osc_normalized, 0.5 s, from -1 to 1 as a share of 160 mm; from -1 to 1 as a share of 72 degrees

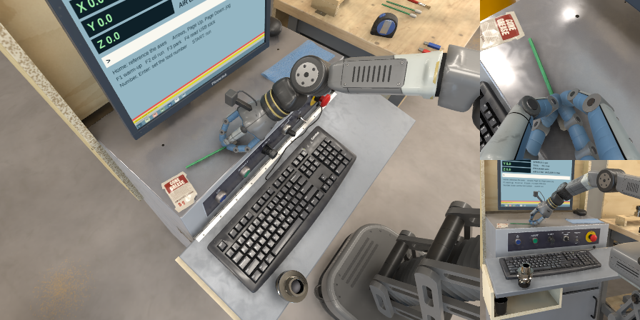R 644 263 991, 45 55 -71, 23 -84 -50, 0, tips 0 -5 123, 9 0 123, 0 6 124, -12 0 121. Camera 392 498 1498, 34 -37 -86, -75 -66 -1

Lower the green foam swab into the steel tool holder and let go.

[-0.033, -0.289, -0.002, -0.027, 0.043, -0.197, 1.00, 0.000, 0.000, 0.000, 0.000, 0.000, 0.000, 0.000, 0.000, 0.000, 0.000, 0.000, 0.000]
